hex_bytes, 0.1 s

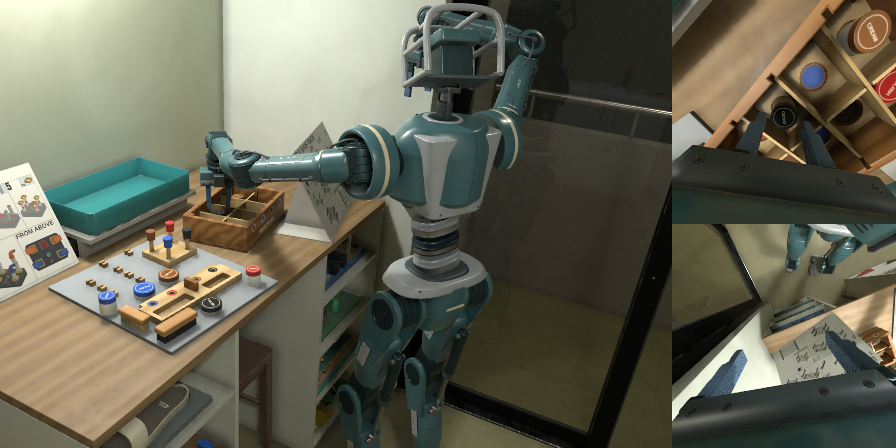R 277 397 1811, -1 100 0, -61 -1 -79, 110. L -316 787 1739, 0 100 0, 97 0 23, 47. Base. Camera 869, 3 43 90, 100 -7 0

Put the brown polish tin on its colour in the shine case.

8008008008008008000007877C67627FE8057F6926800800800
